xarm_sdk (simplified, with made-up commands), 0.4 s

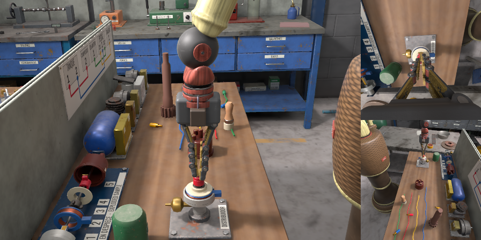R 491 270 944, 1 1 -100, -96 -28 -1, 4. Camera 278 955 1391, 32 -85 -41, -94 -33 -3
arm.set_servo_cartesian([490.7, 270.0, 944.2, -179.6, 0.2, -73.6])
arm.set_gripper_position(27)

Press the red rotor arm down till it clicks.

arm.set_servo_cartesian([490.3, 270.4, 932.7, -179.2, 0.2, -73.6])
arm.set_gripper_position(7)
